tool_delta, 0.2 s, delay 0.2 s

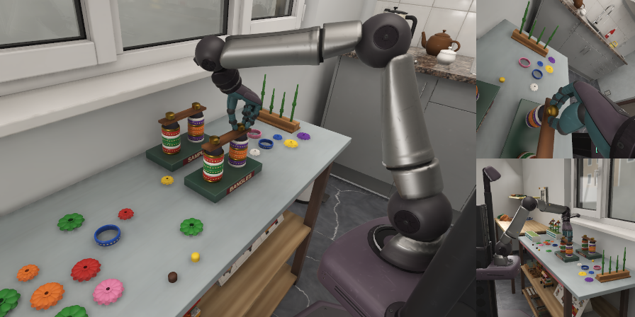R 36 375 787, -1 100 0, 81 0 59, 21, tips 13 29 124, 24 64 125, 6 64 125, -10 42 56, -22 42 51. Base. Camera 536, 4 53 85, 100 -8 0

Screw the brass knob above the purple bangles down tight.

R501500499499500517514t502491500i500508500m500509500r500498503l500500502 B500500500
